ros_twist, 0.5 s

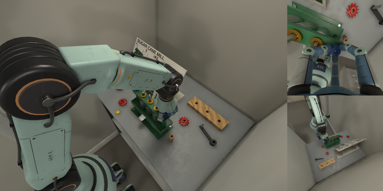R 438 -30 1045, 0 0 -100, -15 -99 0, 23, tips 0 -20 145, 18 10 146, -16 9 145. Base. Camera 193 -245 1659, 32 48 -82, 77 -63 -7

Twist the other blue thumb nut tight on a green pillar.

twist: {linear: {x: 0.001, y: 0.000, z: -0.002}, angular: {x: 0.01, y: 0.00, z: -1.97}}
gripper: {position: 0.009}
thumb: {thumb_x: 0.000, thumb_y: -0.003, thumb_z: 0.002}
index: {index_x: 0.002, index_y: 0.002, index_z: 0.001}
middle: {middle_x: -0.003, middle_y: 0.000, middle_z: 0.001}
cmd_vel: {linear: {x: 0.000, y: 0.000}, angular: {z: 0.000}}
